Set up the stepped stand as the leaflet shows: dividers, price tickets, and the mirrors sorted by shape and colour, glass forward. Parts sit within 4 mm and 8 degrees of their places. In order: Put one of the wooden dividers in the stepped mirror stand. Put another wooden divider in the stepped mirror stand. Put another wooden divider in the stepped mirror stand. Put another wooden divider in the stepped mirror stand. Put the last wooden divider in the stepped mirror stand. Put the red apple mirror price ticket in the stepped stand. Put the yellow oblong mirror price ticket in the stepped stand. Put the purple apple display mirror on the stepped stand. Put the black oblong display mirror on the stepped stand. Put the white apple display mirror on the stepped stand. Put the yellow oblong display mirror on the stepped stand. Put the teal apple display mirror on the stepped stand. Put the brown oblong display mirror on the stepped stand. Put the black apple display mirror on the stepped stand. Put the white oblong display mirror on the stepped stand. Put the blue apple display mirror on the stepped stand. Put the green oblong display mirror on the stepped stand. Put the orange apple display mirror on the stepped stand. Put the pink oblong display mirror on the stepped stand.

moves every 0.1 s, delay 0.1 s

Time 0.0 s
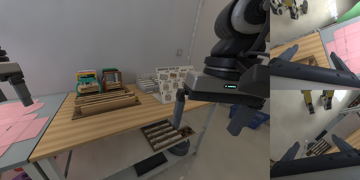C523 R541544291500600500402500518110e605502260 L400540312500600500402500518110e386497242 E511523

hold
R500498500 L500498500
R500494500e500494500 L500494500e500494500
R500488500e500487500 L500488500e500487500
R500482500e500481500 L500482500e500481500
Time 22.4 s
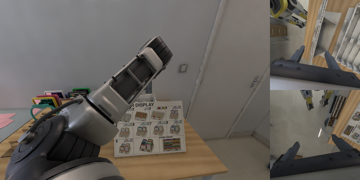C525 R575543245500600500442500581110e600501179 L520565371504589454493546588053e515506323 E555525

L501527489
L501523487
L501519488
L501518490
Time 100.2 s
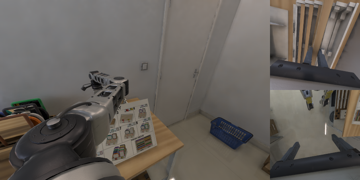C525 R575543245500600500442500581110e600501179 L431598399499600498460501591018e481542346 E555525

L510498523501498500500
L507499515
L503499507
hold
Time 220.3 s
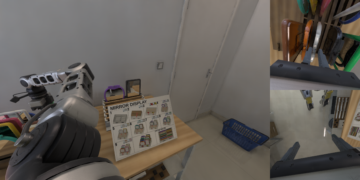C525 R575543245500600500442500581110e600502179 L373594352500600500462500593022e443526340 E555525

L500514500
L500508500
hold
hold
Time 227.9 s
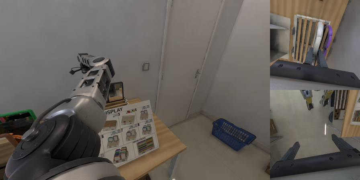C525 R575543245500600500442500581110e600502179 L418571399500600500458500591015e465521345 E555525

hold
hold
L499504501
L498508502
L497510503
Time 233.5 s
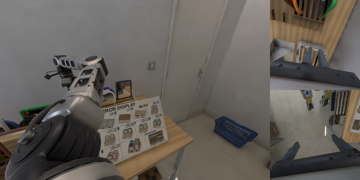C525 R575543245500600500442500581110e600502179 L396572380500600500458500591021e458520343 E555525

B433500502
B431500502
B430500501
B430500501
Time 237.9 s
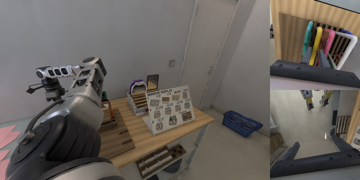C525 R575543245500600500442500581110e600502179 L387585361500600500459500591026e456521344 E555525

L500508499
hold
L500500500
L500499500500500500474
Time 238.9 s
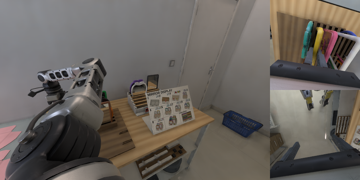C525 R575543245500600500442500581110e600502179 L387589360500600500459500591015e456522344 E555525

L500479500
L500468501
L500460500
L500454500
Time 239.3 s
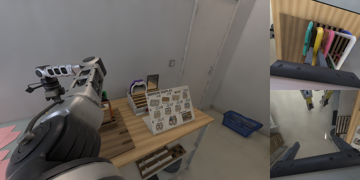C525 R575543245500600500442500581110e600502179 L387581361500600500458500591015e457520343 E555525

L500451500
L500449500
L500449500
L500450500e490476489
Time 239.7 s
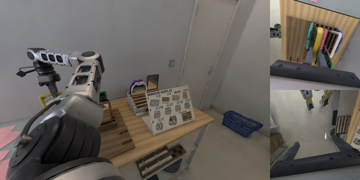C525 R575543245500600500442500581110e600502179 L387560361500600500459500591015e456515342 E555525

L500451501e490467483
L503454502e492471483
L508459503
L517467508
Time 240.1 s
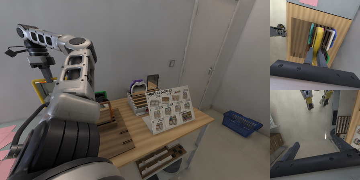C525 R575543245500600500442500581110e600502179 L387539361500600500458500591015e452504336 E555525

L523474511e511484493
L523480510
L518484507
L510492505
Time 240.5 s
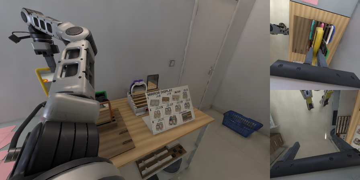C525 R575543245500600500442500581110e600502179 L396527365500600500458500591015e455497333 E555525

L503498502
L500500500
hold
B501500500
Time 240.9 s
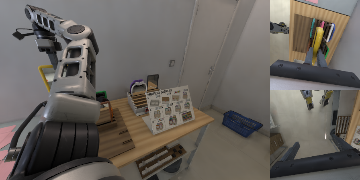C525 R575543245500600500442500581110e600502179 L398525366500600500458500591015e456497332 E555525

B508500496
B521500490
L502500501500500500500 B536499483
B548499478
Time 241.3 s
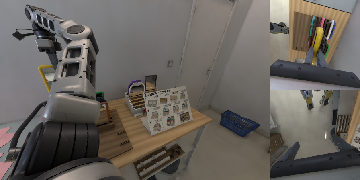C525 R575543245500600500442500581110e600502179 L398526366500600500459500591015e455497332 E555525

L504499502 B556499474
B560499473
B559499473
B553499475
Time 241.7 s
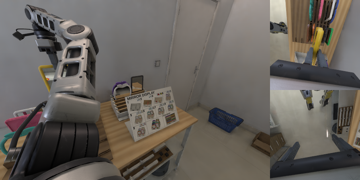C525 R575543245500600500442500581110e598502178 L398525366500600500458500591015e453497330 E555525

B544499479
B532499485
L497499498 B517499492
B507500498
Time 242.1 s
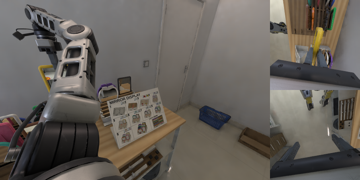C525 R575543245500600500441500581110e599502178 L398525366500600500458500591015e455497331 E555525

B507500503
B517500505
B528500507
B539501510
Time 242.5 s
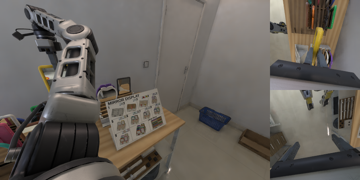C525 R575543245500600500442500581110e600502178 L398525366501600500458500591015e456497332 E555525

L502500501 B547501512
B554501514
B559500516
B564501517
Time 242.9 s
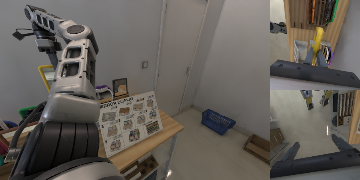C525 R575543245500600500442500581110e598502176 L398525366500600500458500591015e455497331 E555525

B567501518
B569501518
B570501518
B569501518
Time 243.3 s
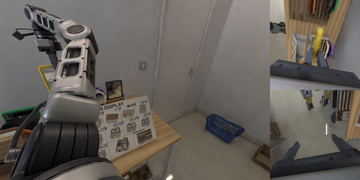C525 R575543245500600500442500581110e597502176 L398525366500600500458500591015e454497330 E555525

B566501518
B562501517
B557501515
B551501513
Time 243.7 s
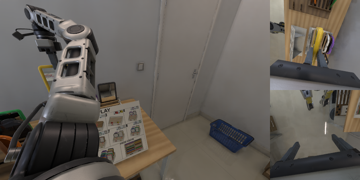C525 R575543245500600500442500581110e597502176 L398525366500600500458500591015e454497331 E555525

B543501511
B535500509
B526500507
B516500505
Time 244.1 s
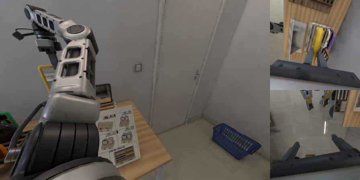C525 R575543245500600500442500581110e599502178 L398525366500600500458500591015e455497331 E555525

hold
hold
hold
hold
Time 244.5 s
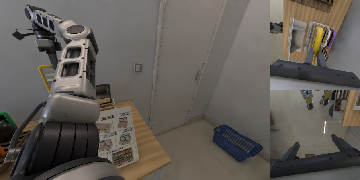C525 R575543245500600500442500581110e601502179 L398525366500600500458500591015e457497333 E555525

hold
hold
hold
L504505508e502500501
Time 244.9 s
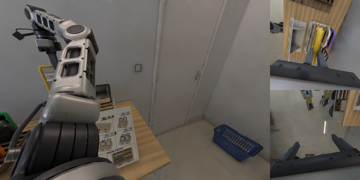C525 R575543245500600500442500581110e600502179 L398525366500600500458500591015e456497332 E555525

L510512517e505501502
L519520526500501500500e513507506
L528525529
L534527529500501500500
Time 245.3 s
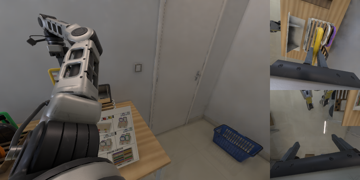C525 R575543245500600500442500581110e600502179 L404532374500600500459500591015e459498334 E555525

L538528527500501500500
L540528525500501500500
L538528525500501500500
L534528529500502500500
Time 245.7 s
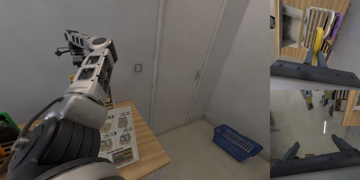C525 R575543245500600500442500581110e600502179 L420544386500600500461500592015e471505339 E555525

L530527533
L521524533
L512520530501501499500
L505514522
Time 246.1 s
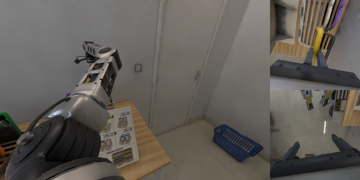C525 R575543245500600500442500581110e600502179 L431556399499600499462501593015e474512342 E555525

L502509515
L501504508
hold
hold
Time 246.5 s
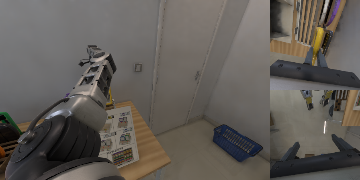C525 R575543245500600500442500581110e600502179 L432559405500600500463500593015e468516344 E555525

hold
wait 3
L499504501
L499508503
L499510504
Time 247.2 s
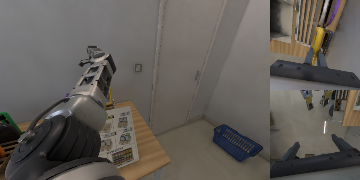C525 R575543245500600500442500581110e600502179 L432560406500600500463500593015e467517344 E555525

L499508504
L498506505
L497504506
L498507504
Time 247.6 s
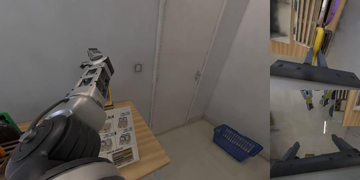C525 R575543245500600500442500581110e600502179 L431564408500600500463500593015e465519344 E555525

L499510501
L501514500501500501500
L501517499
L501519498
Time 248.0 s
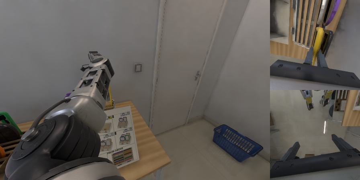C525 R575543245500600500442500581110e600502179 L431569408500600500463500593015e464522345 E555525

L500517499
L500513499
L500509499
hold
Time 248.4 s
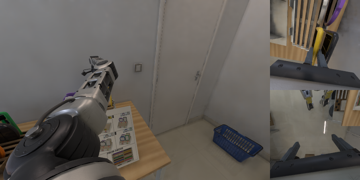C525 R575543245500600500442500581110e600502179 L431576407500600500463499593015e468524346 E555525

L500502500
hold
hold
L500502500499500500511
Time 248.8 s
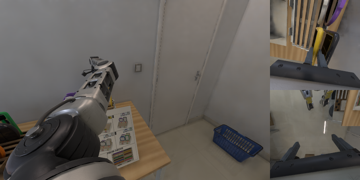C525 R575543245500600500442500581110e600502179 L431576408500600501463499593015e469525346 E555525

hold
hold
L500500500
hold
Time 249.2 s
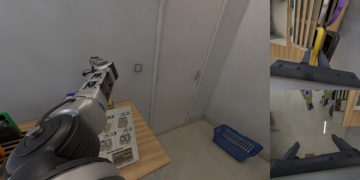C525 R575543245500600500442500581110e600502179 L431577407500600500463500593026e469525346 E555525

hold
hold
L500490500
L500478500
L500470499
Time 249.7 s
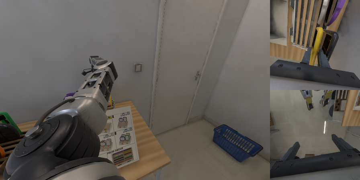C525 R575543245500600500442500581110e600502179 L431574407499600500463500593026e468524346 E555525

L499469497
L497476492
L495486484
L489496472
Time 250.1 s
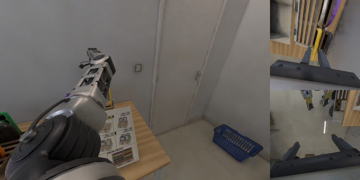C525 R575543245500600500442500581110e600502179 L430562405500600500463500593026e467519344 E555525

L482503463
L475509460500500500500
L472513462
L475520468
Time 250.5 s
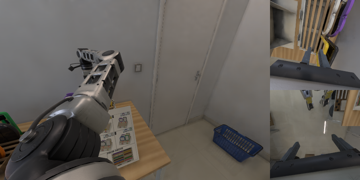C525 R575543245500600500442500581110e600502179 L422564390500600501463500593026e476515343 E555525

L480526475
L485525482
L490519486
L495510492
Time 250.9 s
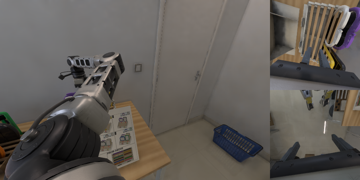C525 R575543245500600500442500581110e600502179 L414574380500600500463500593026e477516343 E555525

hold
hold
B499500500
B496500500
B490500500
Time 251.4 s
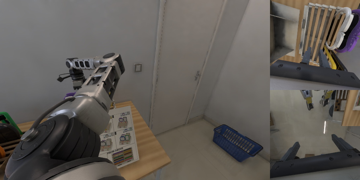C525 R575543245500600500442500581110e600502179 L413576378500600500463500593026e477517344 E555525

L499500500 B482500499
B473500499
B466500499
L499500499 B460500499
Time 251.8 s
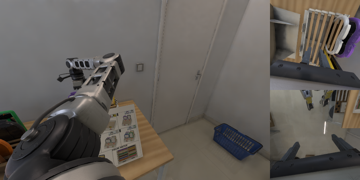C525 R575543245500600500442500581110e601502180 L413576378500600500463500593026e478517345 E555525

B454500498
B448500498
B443500498
B438500499
